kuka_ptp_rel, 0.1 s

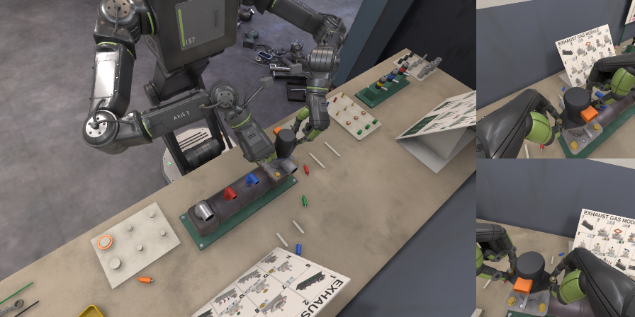R joints 68 35 -66 113 43 -77 89, 521 -43 211, 6 43 -90, 99 -16 -1, 1, tips 14 35 123, 16 59 125, 6 44 65, -10 40 58, -21 40 52. L joints 65 39 -61 107 59 -66 60, 522 59 211, -8 -42 -90, -98 18 0, 2, tips 16 -34 124, 16 -58 125, 6 -44 68, -10 -40 60, -21 -40 55. Torso joints 444. Base. Camera 769 -378 821, -40 35 -85, 58 81 6

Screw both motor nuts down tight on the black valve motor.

R: PTP_REL {A1 0.03, A2 -3.47, A3 -0.59, A4 -0.26, A5 -3.65, A6 -7.80, A7 7.65}
R: GRIP(0.0)
L: PTP_REL {A1 0.57, A2 -1.23, A3 0.52, A4 -5.18, A5 8.66, A6 -0.25, A7 -13.70}
L: GRIP(0.4)
L: SET_ring({ring_x 0.1, ring_y -1.0, ring_z -0.6})
